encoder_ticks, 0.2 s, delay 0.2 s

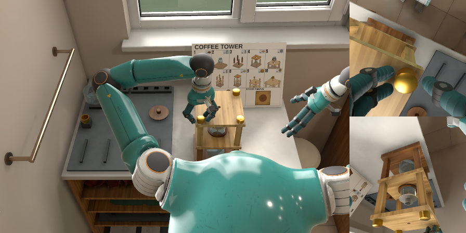R joints 61 86 -22 131 -61 76 79, 328 -171 1133, 14 53 -84, -97 24 0, 126, tips 0 -75 146, 12 74 147, -12 74 147. L joints 97 61 -55 126 -69 101 -153, 317 128 1107, 3 1 -100, -45 89 -1, 33, tips 0 25 146, 12 -24 147, -12 -25 147. Torso joints 485. Base. Camera -471 95 1971, 67 10 -74, 11 -99 -4
2743,3031,1803,3536,1354,2912,2942,126,0,-75,146,12,74,147,-12,74,147,3156,2738,1427,3481,1261,3201,306,33,0,25,146,12,-24,147,-12,-25,147,485,0,0,2048

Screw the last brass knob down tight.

2743,3032,1804,3536,1354,2912,2942,126,0,-75,146,12,74,147,-12,74,147,3181,2743,1397,3478,1269,3187,512,33,0,25,146,12,-24,147,-12,-25,146,484,0,0,2048
